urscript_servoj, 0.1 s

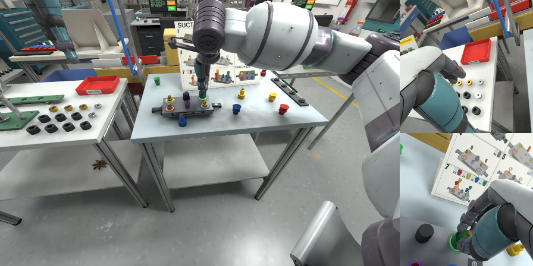R joints 125 73 -79 124 58 -99 90, 671 -406 81, 1 1 -100, 71 -70 0, 8, tips 21 43 153, 34 71 154, 9 72 154. L joints 139 24 -74 99 69 -98 70, 768 -44 265, 0 0 -100, -100 0 0, 119, tips 22 14 152, 30 -130 154, 6 -130 154. Torso joints 283. Base. Camera 241 -50 374, 55 -44 -71, -62 -78 0
servoj([2.1813, 1.2807, -1.3763, 2.1655, 1.0120, -1.7363, 1.5685]) # right
rq_move(238) # right
set_thumb([0.021, 0.043, 0.153]) # right
set_index([0.034, 0.071, 0.154]) # right
set_middle([0.009, 0.072, 0.154]) # right
servoj([2.4192, 0.4230, -1.2938, 1.7217, 1.1989, -1.7133, 1.2172]) # left
rq_move(0) # left
set_thumb([0.022, 0.014, 0.152]) # left
set_index([0.030, -0.130, 0.154]) # left
set_middle([0.006, -0.130, 0.154]) # left
set_torso([0.283])
set_base([0.000, 0.000, 0.0000])

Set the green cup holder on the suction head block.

servoj([2.1812, 1.2547, -1.3753, 2.1539, 1.0122, -1.8031, 1.6295]) # right
rq_move(255) # right
set_thumb([0.023, 0.059, 0.148]) # right
set_index([0.032, 0.063, 0.152]) # right
set_middle([0.008, 0.064, 0.151]) # right
servoj([2.4199, 0.4220, -1.2935, 1.7225, 1.1990, -1.7141, 1.2188]) # left
